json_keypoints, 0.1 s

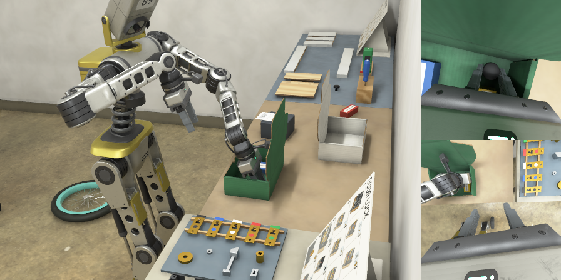R 366 -251 332, 34 6 -94, 18 -98 0, 55. L 538 -78 24, 41 0 -91, 0 -100 0, 34. Base. Camera 897 -1551 989, -31 84 -46, 95 31 -6
{"right": {"points": [325.3, -258.5, 445.0, 359.0, -213.9, 332.4, 372.2, -288.1, 332.2]}, "left": {"points": [489.1, -78.0, 134.0, 538.1, -105.0, 24.4, 538.2, -50.7, 24.5]}, "base": [0.0, 0.0, 0.000]}

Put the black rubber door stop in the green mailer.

{"right": {"points": [325.2, -258.4, 445.1, 359.0, -213.8, 332.4, 372.2, -288.1, 332.2]}, "left": {"points": [488.9, -77.8, 134.1, 537.6, -110.7, 24.5, 538.3, -45.4, 24.7]}, "base": [0.0, -0.1, 0.000]}
